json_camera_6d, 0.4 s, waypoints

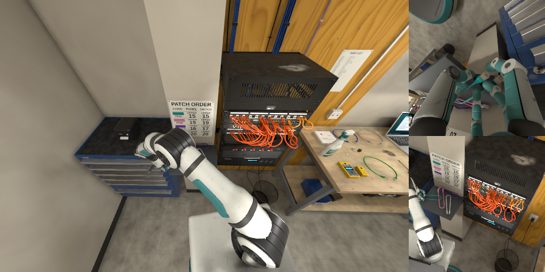R -246 195 944, 35 46 82, -4 -86 50, 29, tips 0 -20 146, 38 -12 147, 12 17 147, -16 22 147, -25 -8 146. Base. Camera 1813, 0 -69 -73
{"arm": {"position": [-0.246, 0.195, 0.944], "rotation": [-0.935, 0.211, 0.283, -0.043, -0.864, 0.502], "gripper": 0.029, "thumb": [0.000, -0.020, 0.146], "index": [0.038, -0.012, 0.147], "middle": [0.012, 0.017, 0.147], "ring": [-0.016, 0.022, 0.147], "little": [-0.025, -0.008, 0.146]}, "base": [0.000, 0.000, 0.000]}

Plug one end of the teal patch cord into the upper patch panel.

{"arm": {"position": [-0.247, 0.196, 0.945], "rotation": [-0.894, 0.245, 0.374, -0.086, -0.915, 0.393], "gripper": 0.030, "thumb": [0.000, -0.020, 0.146], "index": [0.039, -0.012, 0.147], "middle": [0.012, 0.017, 0.147], "ring": [-0.016, 0.022, 0.147], "little": [-0.025, -0.009, 0.146]}, "base": [0.000, 0.000, 0.000]}
